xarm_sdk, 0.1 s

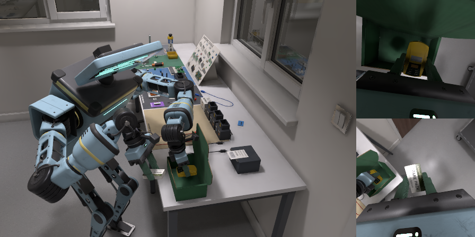R 549 -288 1055, 42 6 -90, 17 -99 1, 35. L 549 -28 869, 23 18 -96, 63 -78 0, 50. Base. Camera 973 -936 1746, -39 76 -53, 89 46 1
right.set_servo_cartesian([548.7, -288.0, 1055.1, 179.1, -25.2, 10.2])
right.set_gripper_position(271)
left.set_servo_cartesian([548.8, -27.9, 868.5, 180.0, -17.0, 39.0])
left.set_gripper_position(387)
base.move(0.0, 0.0, 0.0)

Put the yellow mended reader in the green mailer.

right.set_servo_cartesian([548.6, -288.0, 1055.1, 179.1, -25.2, 10.2])
right.set_gripper_position(249)
left.set_servo_cartesian([552.7, -27.2, 843.5, 180.0, -17.0, 39.5])
left.set_gripper_position(326)
base.move(0.0, 0.1, 0.0)
